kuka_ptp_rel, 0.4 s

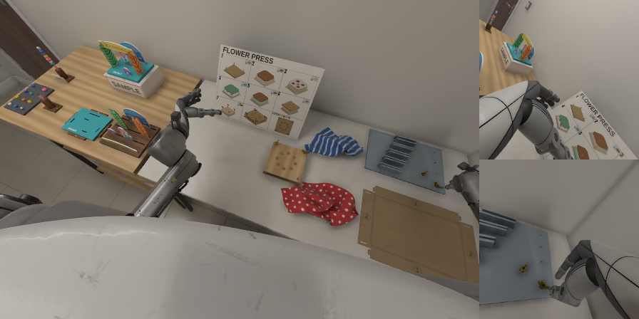R joints 2 52 -6 79 25 -53 49, 525 -711 59, 0 0 -100, 74 -68 0, 6, tips 16 35 134, 17 67 136, 7 47 80, -11 43 71. L joints -8 21 -23 123 -26 -41 129, 570 212 250, 74 -63 -23, -62 -77 10, 104, tips 9 10 133, 25 -112 135, 6 -113 135, -11 -113 131. Torso joints 856. Base. Camera 117 10 736, 46 9 -88, 19 -98 0

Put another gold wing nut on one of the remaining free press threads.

R: PTP_REL {A1 0.75, A2 -1.68, A3 -1.06, A4 -3.59, A5 -0.77, A6 3.10, A7 -0.98}
R: GRIP(6.2)
